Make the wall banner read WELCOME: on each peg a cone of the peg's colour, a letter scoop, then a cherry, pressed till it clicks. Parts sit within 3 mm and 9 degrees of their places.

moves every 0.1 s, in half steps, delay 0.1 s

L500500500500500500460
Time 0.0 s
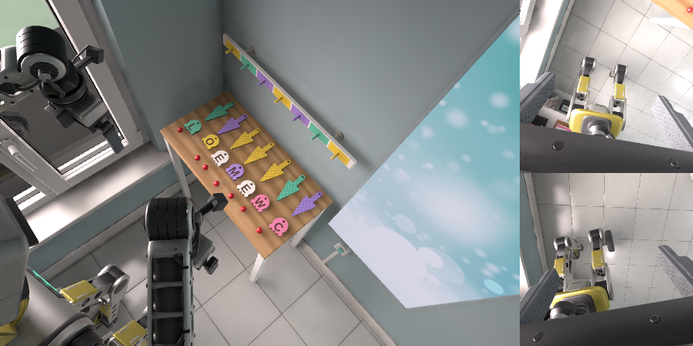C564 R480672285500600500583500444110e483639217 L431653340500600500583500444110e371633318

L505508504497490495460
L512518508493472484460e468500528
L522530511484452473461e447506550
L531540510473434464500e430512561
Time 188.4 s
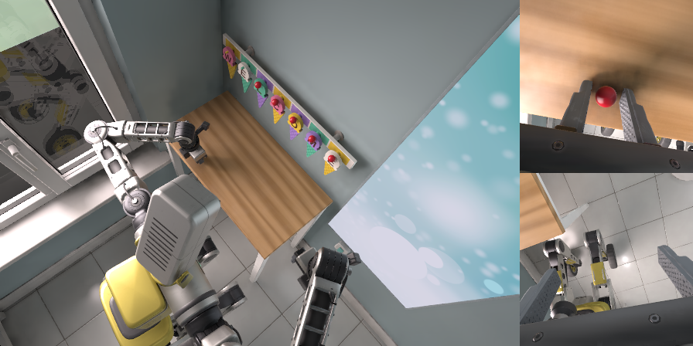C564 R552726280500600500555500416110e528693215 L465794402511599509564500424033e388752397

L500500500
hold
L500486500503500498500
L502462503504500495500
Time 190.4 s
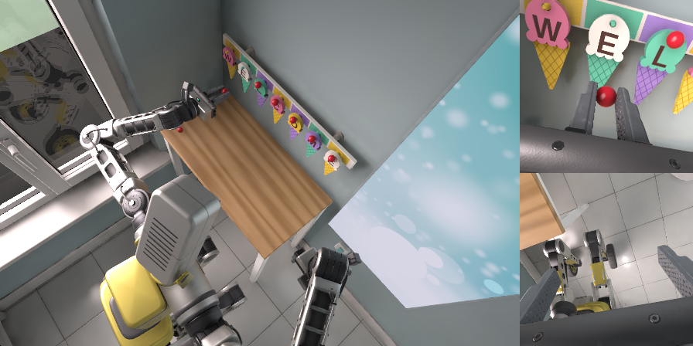C564 R552726280500600500555500416110e528693215 L493729437576509565565500424021e385753395

L537444537518500478500
L528468526509500488500
L518486517
L508494507502500499500
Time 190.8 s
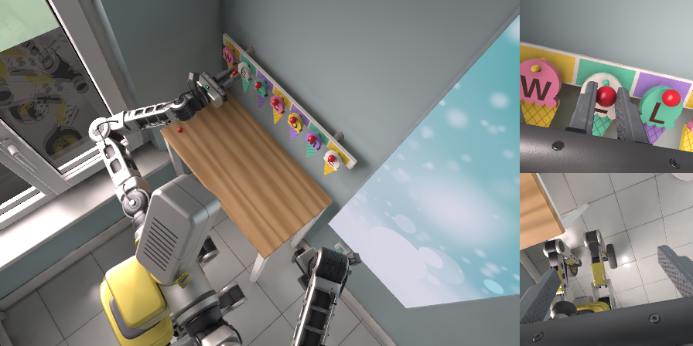C564 R552726280500600500555500416110e528693215 L500717445575487564565500424021e392750400

hold
hold
L500502500
L501502502
L504500505
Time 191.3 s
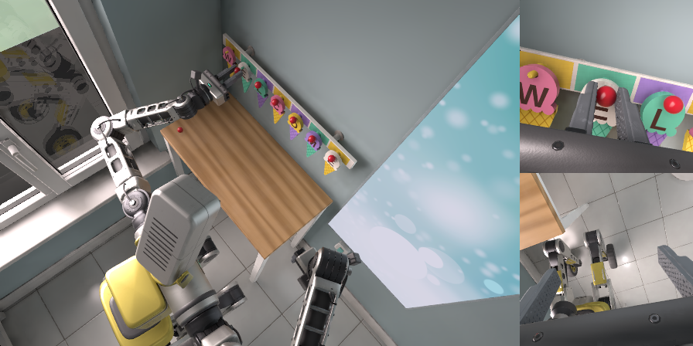C564 R552726280500600500555500416110e528693215 L501716446575486564565500424021e393750401

L508500507
L509500508
L509500508
L509500508
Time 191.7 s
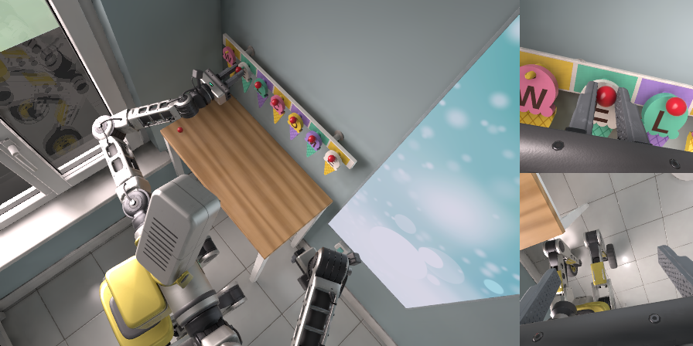C564 R552726280500600500555500416110e528693215 L503716448575486564565500424021e395750402

L508500507
L506500505
hold
hold
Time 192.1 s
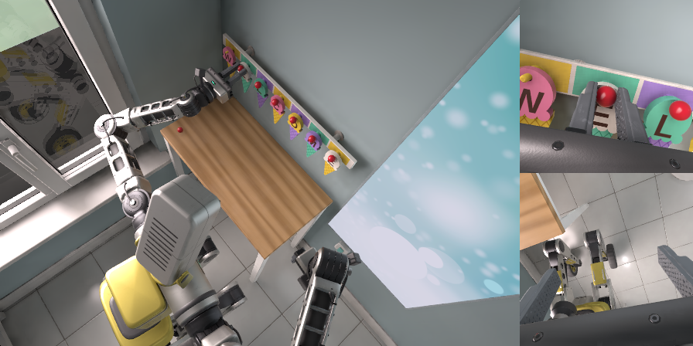C564 R552726280500600500555500416110e528693215 L504716449575486564565500424021e396749402

L506500505
L510500510
L514500512
L513500513
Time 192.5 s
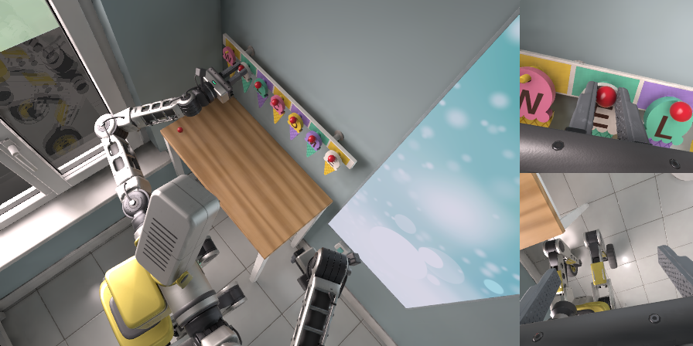C564 R552726280500600500555500416110e528693215 L505716449575486564565500424022e397749403

L505502506
L498502501
L497502500
hold
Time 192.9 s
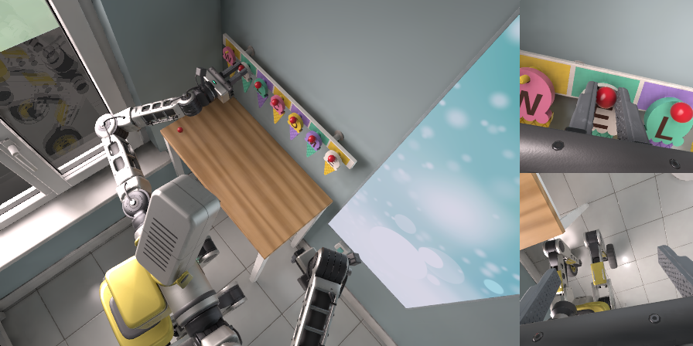C564 R552726280500600500555500416110e528693215 L505716449575486564565500424021e397749403

hold
L500502500498500501512
hold
L500500500500500500500
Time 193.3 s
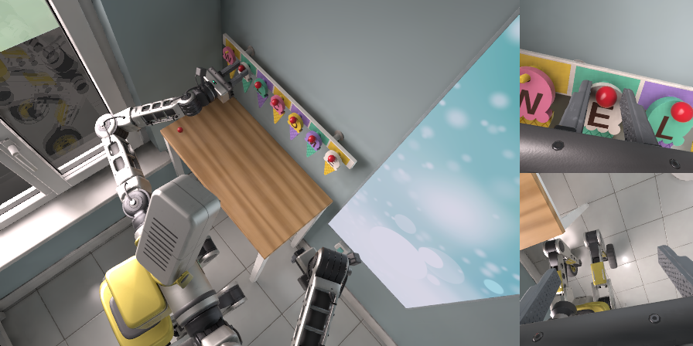C564 R552726280500600500555500416110e528693215 L505717449576487564565500424033e397749403

hold
L488500491
L470504475498500501500
L446516463492500509500
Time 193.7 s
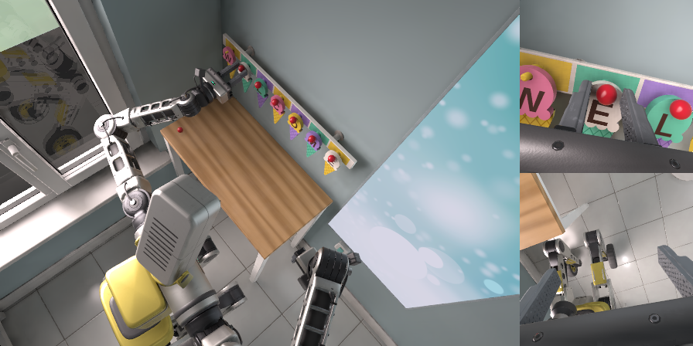C564 R552726280500600500555500416110e528693215 L503717448575487564565500424033e396749402

L426536456480500523500
L417554458471500535500e448526459
L420566466467500539500e459528466
L426574476465500540500
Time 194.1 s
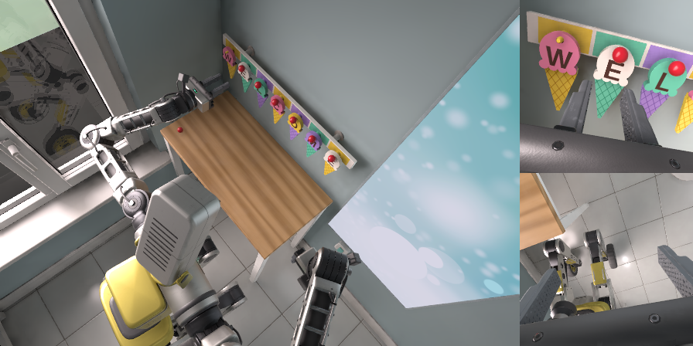C564 R552726280500600500555500416110e528693215 L487725439575510565565500424033e385754395

L428576482465502543500
L431576486463502544500
L431574490463500544500
L433576492463500544500
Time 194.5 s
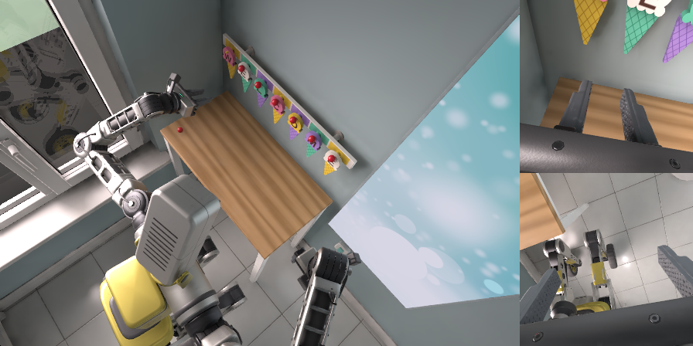C564 R552726280500600500555500416110e528693215 L472741436567548557565500424033e379757390

L434576493463500544500
L435576492463500544500e504498505
L437578493465500543500e504498505
L438582495465498543500e504496505
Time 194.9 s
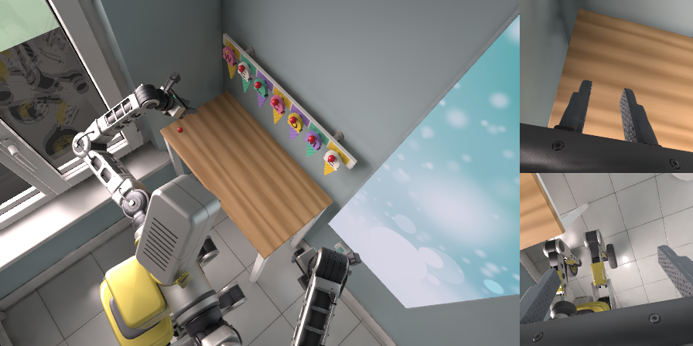C564 R552726280500600500555500416110e528693215 L458757434546580539564500423033e379756390

L439588494465498543500
L449588494468500537500
L461586495473500531500
L474572495480500523500
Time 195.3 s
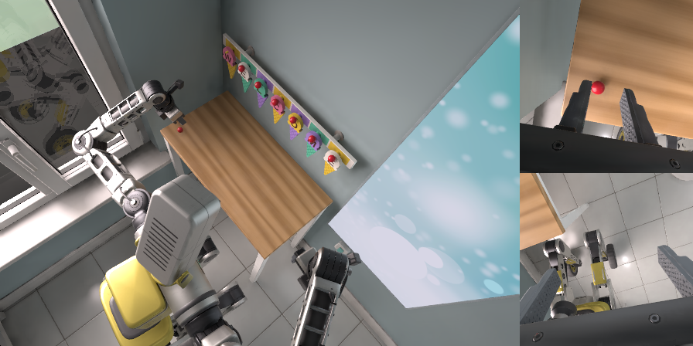C564 R552726280500600500555500416110e528693215 L446776432521596517564500424033e379755390

L488548497488500517500
L496526498495500509500
hold
hold
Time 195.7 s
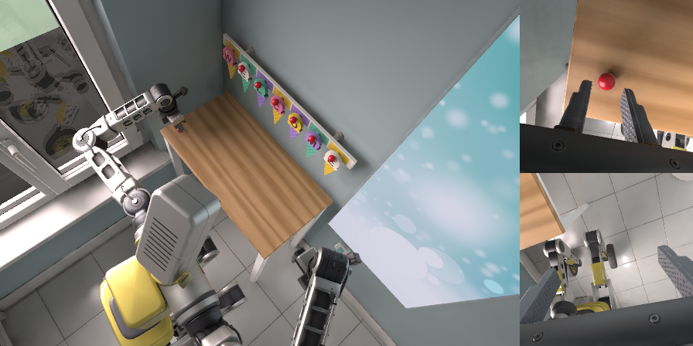C564 R552726280500600500555500416110e528693215 L444785432510599509564500424033e380754391

hold
L502512503
L505524504
L505532504
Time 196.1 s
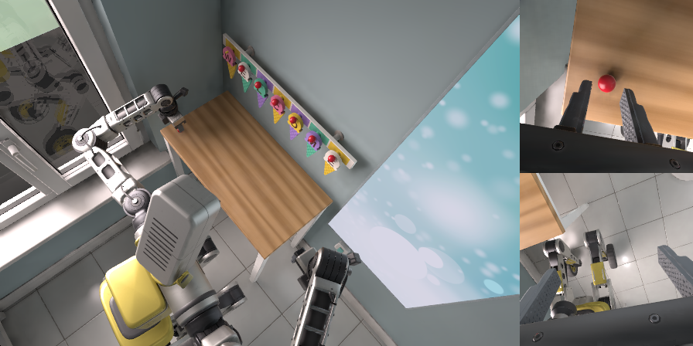C564 R552726280500600500555500416110e528693215 L444787432510599509565500424033e380754391

L504534502
L504526502
L501516502
L500508500
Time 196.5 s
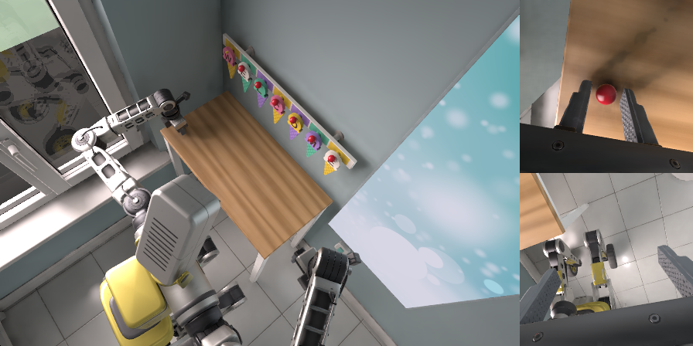C564 R552726280500600500555500416110e528693215 L445793433510599509565500424033e379753390

hold
hold
hold
L500500500500500500467
hold
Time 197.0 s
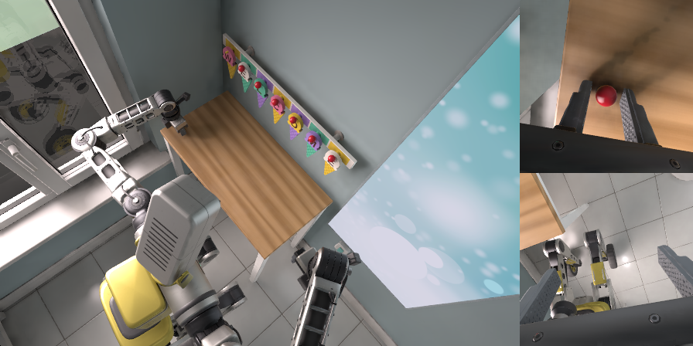C564 R552726280500600500555500416110e528693215 L445794433510599509565500424033e379753390

hold
hold
L501484502500500497500
L504458502505500494500
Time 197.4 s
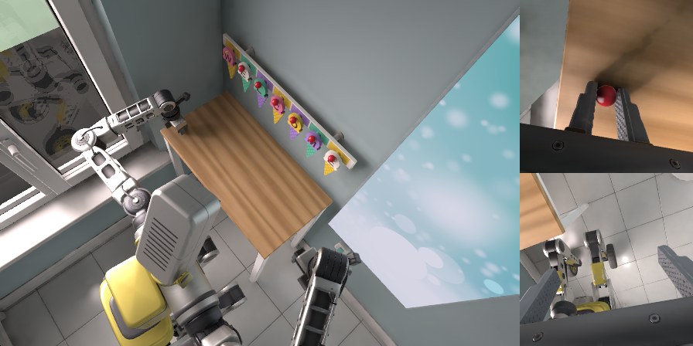C564 R552726280500600500555500416110e528693215 L445794433510599509565500424022e379753390

L515428509515500483500e496510495
L528404519527500469500e495516494
L539396528534500459500
L547400534538498455500
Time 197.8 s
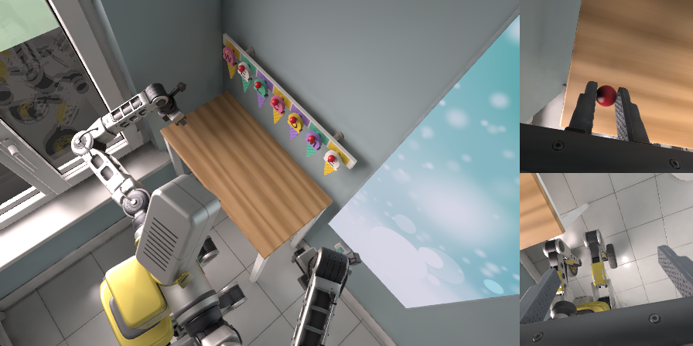C564 R552726280500600500555500416110e528693215 L449777436527594523565500424022e378755389

L553406535540500454500
L554410537539500452500
L555414538540500451500
L555414538542500452500e496518495
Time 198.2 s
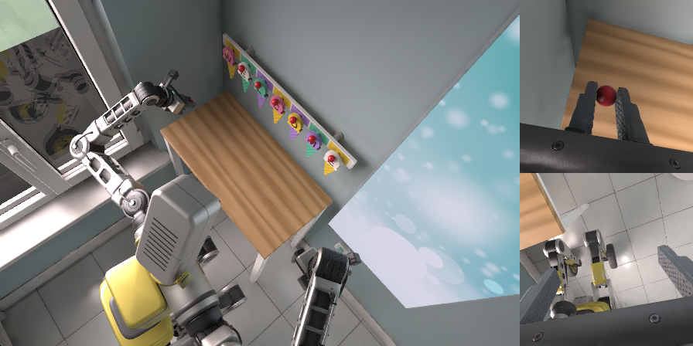C564 R552726280500600500555500416110e528693215 L460757443555569547565500424022e377757388

L555414538542500452500
L557414537542500452500
L558412539540500451500
L558408541539500452500
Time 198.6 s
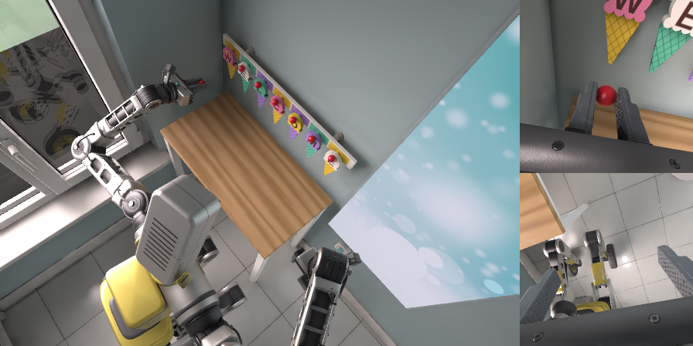C564 R552726280500600500555500416110e528693215 L472738451573529562565500424022e377759388

L556410540535500457500
L554418537532500463500
L546438533523500474500
L534462527513500487500
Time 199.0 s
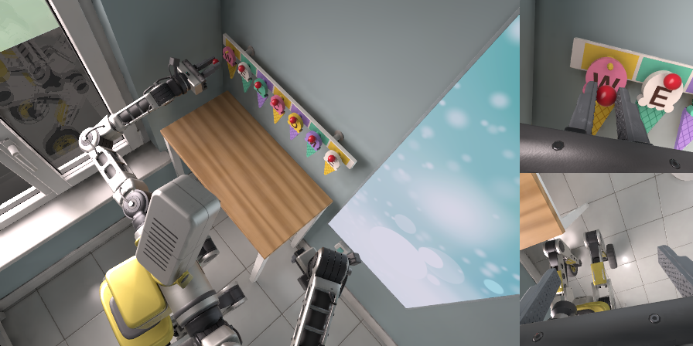C564 R552726280500600500555500416110e528693215 L484720460576491564565500424022e383756393

L519482518
hold
L501500502
hold
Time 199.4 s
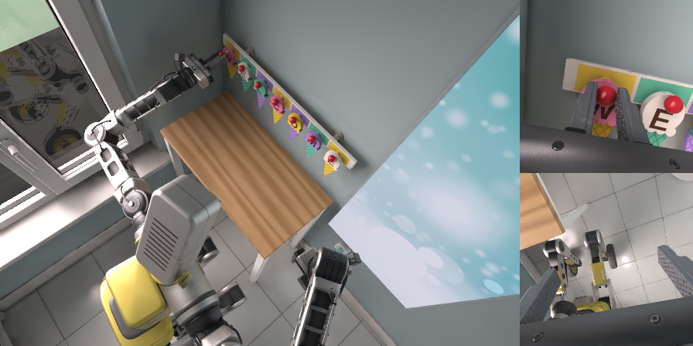C564 R552726280500600500555500416110e528693215 L487716463575486564565500424022e388754397

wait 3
L502500503
L506502505
L509502508
L509500508
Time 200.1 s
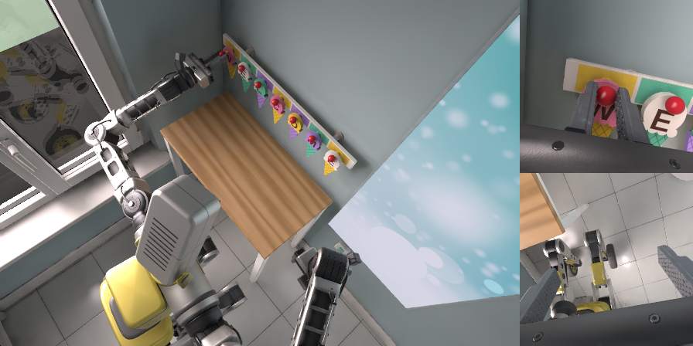C564 R552726280500600500555500416110e528693215 L488716463575486564565500424022e388753398

L509500505
L508500507
L505500506
L502500503
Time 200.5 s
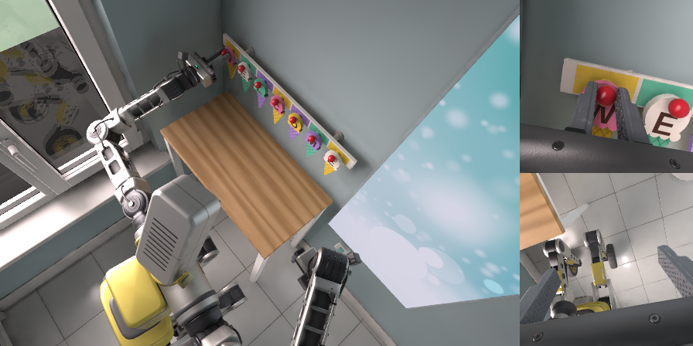C564 R552726280500600500555500416110e528693215 L490716465575486564565500424022e390752399

L501500502
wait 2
L502500503
L509500508
L511500511
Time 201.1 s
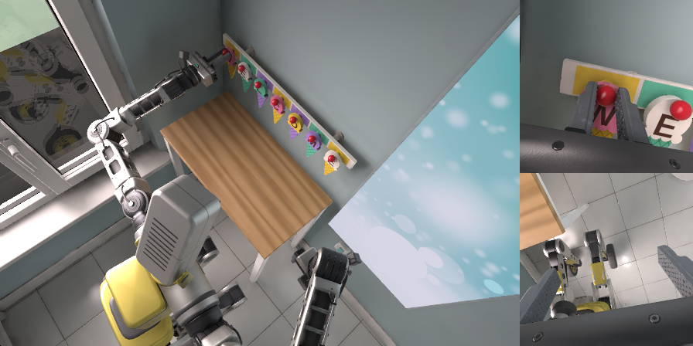C564 R552726280500600500555500416110e528693215 L491716465575486564565500424022e390752399

L514500515
L507502509
L500502503
L497502500
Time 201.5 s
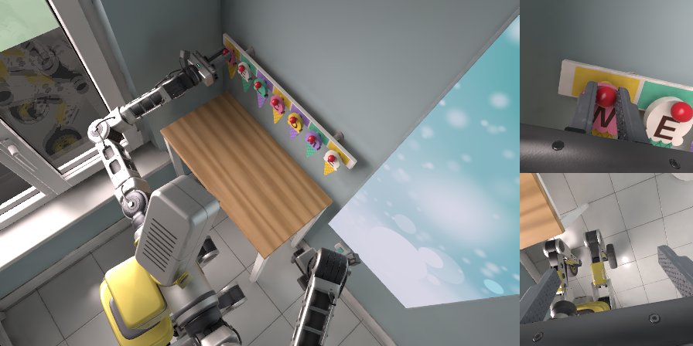C564 R552726280500600500555500416110e528693215 L491716466576486564565500424022e391752399

L497502500
hold
hold
L497502500499500498518
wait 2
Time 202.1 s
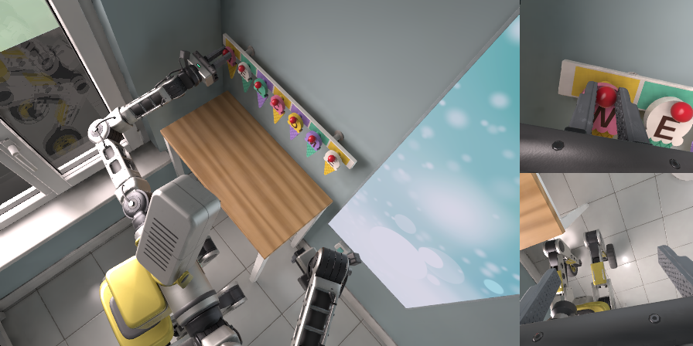C564 R552726280500600500555500416110e528693215 L491716466575486564565500424025e391752399

L502498499
L498498497
L485500487
L469502473
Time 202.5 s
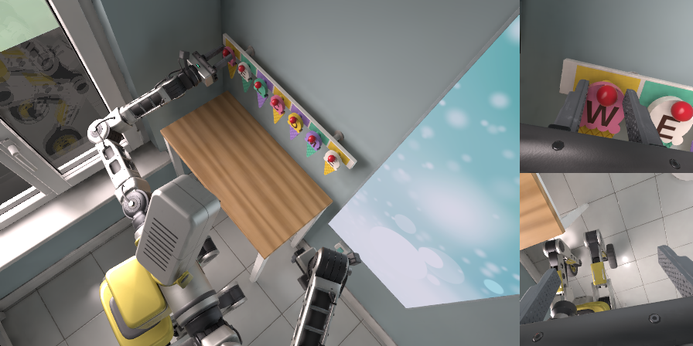C564 R552726280500600500555500416110e528693215 L491717466575486564565500424040e390752399

L451508460e459530466
L440516448e451540457
L438524447
L446530453
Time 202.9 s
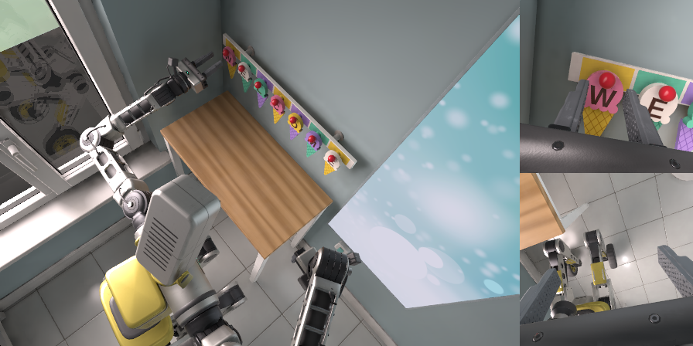C564 R552726280500600500555500416110e528693215 L481718457575486564565499424040e382758392

L461526467
L477518480
L491510492
hold
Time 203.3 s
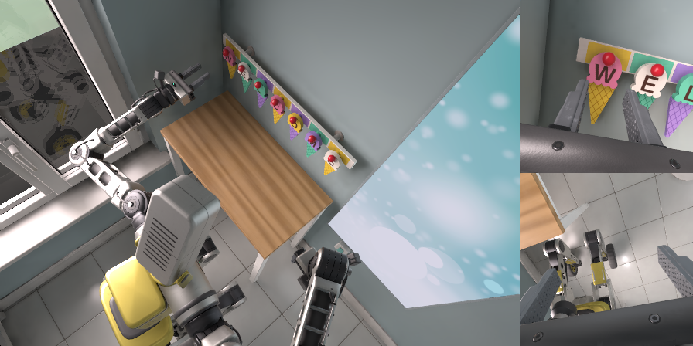C564 R552726280500600500555500416110e528693215 L472724450575486564565499424040e374764383

hold
hold
hold
hold
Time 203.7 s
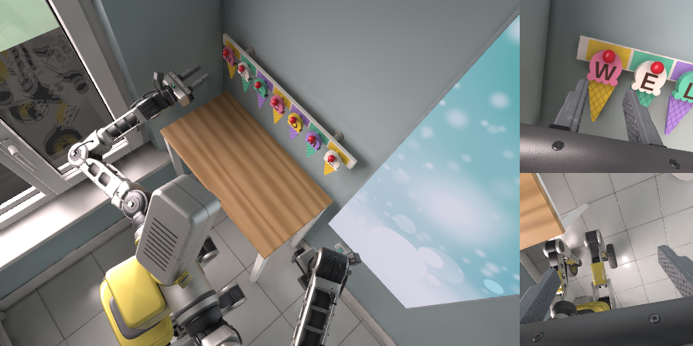C564 R552726280500600500555500416110e528693215 L472724450575486564565500424040e374764383

hold
hold
hold
hold
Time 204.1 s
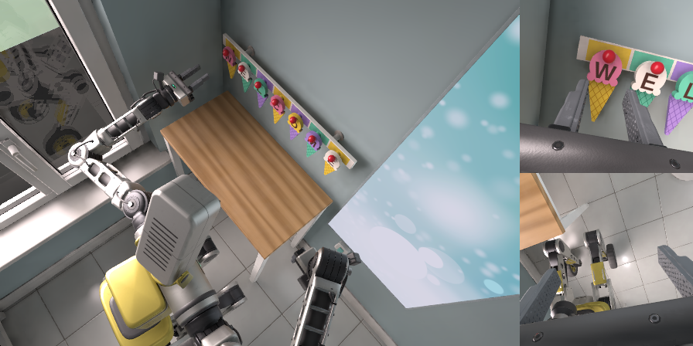C564 R552726280500600500555500416110e528693215 L472724450575486564565500424040e374764383

done
